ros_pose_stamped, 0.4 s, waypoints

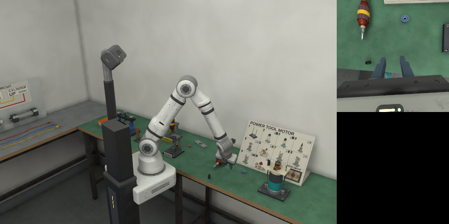R 410 -274 930, 42 20 -88, 31 -95 -7, 33. Base. Camera -795 -1213 1899, 59 71 -38, 77 -64 -3
pose: {position: {x: 0.4103, y: -0.2735, z: 0.9296}, orientation: {x: -0.960, y: -0.145, z: -0.230, w: 0.071}}
gripper: {position: 0.0329}
base: {forward: 0.0000, left: 0.0000, turn_left: 0.000}

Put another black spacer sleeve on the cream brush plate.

pose: {position: {x: 0.3541, y: -0.1813, z: 0.8695}, orientation: {x: -0.930, y: -0.280, z: -0.218, w: 0.100}}
base: {forward: -0.0001, left: 0.0000, turn_left: 0.000}
